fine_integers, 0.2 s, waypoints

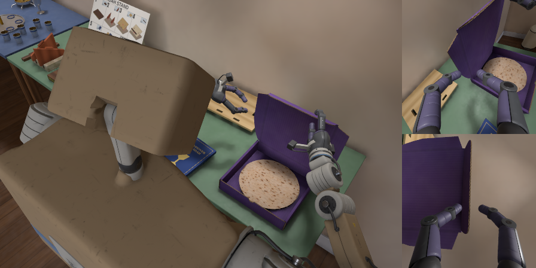R 608 -139 1107, 88 47 -7, 8 -1 100, 32, tips 0 -22 146, 0 26 146. L 609 106 1041, 53 -64 -55, -82 -56 -14, 30, tips 0 23 146, 0 -23 147. Base. Camera -176 -277 1771, 57 41 -72, 60 -80 2
60789,-13883,110673,10198,16067,15417,3205,0,-2230,14571,0,2634,14647,60875,10627,104113,21776,-12616,12647,2971,0,2332,14642,0,-2299,14692,0,0,0

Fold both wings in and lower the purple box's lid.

57920,-15753,112190,10995,16400,15427,2964,0,-2317,14580,0,2374,14671,62574,11470,105299,21825,-11132,12591,2980,0,2413,14594,0,-2327,14654,-1,-1,1
